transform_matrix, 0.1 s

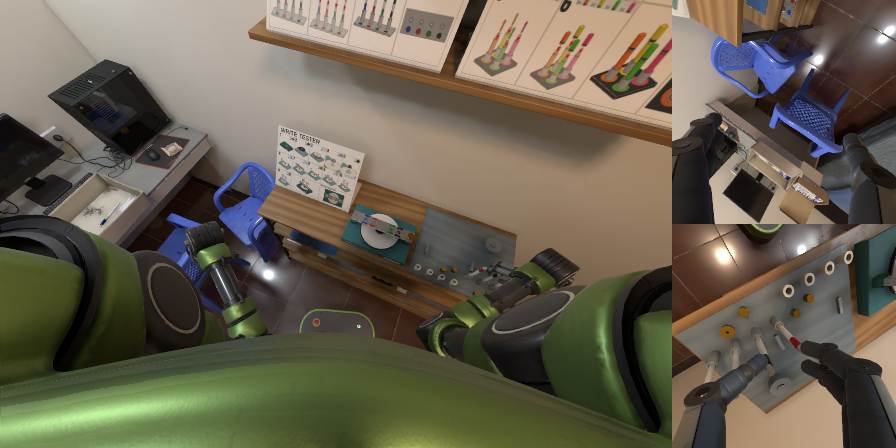R 328 -557 178, 33 17 -93, 59 73 34, 36, tips 0 -27 145, 12 26 147, -12 26 147. L 327 461 215, 42 39 -82, -90 5 -44, 126, tips 0 75 145, 12 -74 147, -12 -74 147. Base. Camera 94 4 981, 44 4 -90, 8 -100 0
right matrix: -0.738 0.591 0.326 0.328 0.660 0.732 0.167 -0.557 -0.140 0.339 -0.930 0.178; gripper: 0.036; thumb: 0.000 -0.027 0.145; index: 0.012 0.026 0.147; middle: -0.012 0.026 0.147
left matrix: 0.127 -0.898 0.422 0.327 -0.920 0.051 0.388 0.461 -0.370 -0.437 -0.820 0.215; gripper: 0.126; thumb: 0.000 0.075 0.145; index: 0.012 -0.074 0.147; middle: -0.012 -0.074 0.147
base: 0.000 0.000 0.000

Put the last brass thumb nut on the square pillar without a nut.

right matrix: -0.937 0.308 0.163 0.292 0.326 0.941 0.092 -0.587 -0.125 0.139 -0.982 0.119
left matrix: 0.128 -0.897 0.423 0.327 -0.920 0.052 0.388 0.461 -0.370 -0.438 -0.819 0.215
